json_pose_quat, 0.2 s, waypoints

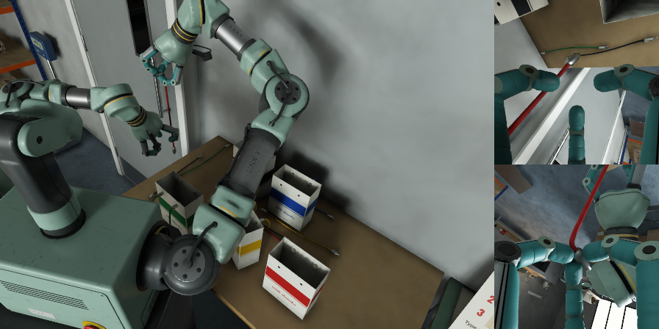R 496 33 1389, 8 57 -82, -100 1 -10, 9, tips 0 -12 131, 13 8 133, -10 2 130. L 492 42 1159, 45 -21 -87, -83 26 -49, 39, tips 0 28 132, 24 -13 132, -24 -14 132. Base. Camera -229 -338 1801, 73 11 -68, 20 -98 6
{"right": {"position": [0.496, 0.033, 1.389], "rotation": [0.244, -0.682, 0.666, 0.179], "gripper": 0.009, "thumb": [0.000, -0.012, 0.131], "index": [0.013, 0.008, 0.133], "middle": [-0.010, 0.002, 0.130]}, "left": {"position": [0.492, 0.042, 1.159], "rotation": [0.126, -0.567, 0.783, -0.225], "gripper": 0.039, "thumb": [0.000, 0.028, 0.132], "index": [0.024, -0.013, 0.132], "middle": [-0.024, -0.014, 0.132]}, "base": [0.000, 0.000, 0.000]}

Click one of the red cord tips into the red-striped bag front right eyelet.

{"right": {"gripper": 0.000, "thumb": [0.000, -0.008, 0.130], "index": [0.005, 0.003, 0.128], "middle": [-0.004, 0.003, 0.128]}, "left": {"position": [0.497, 0.037, 1.150], "rotation": [0.129, -0.568, 0.782, -0.222], "gripper": 0.031, "thumb": [0.000, 0.022, 0.132], "index": [0.021, -0.011, 0.132], "middle": [-0.020, -0.012, 0.132]}}
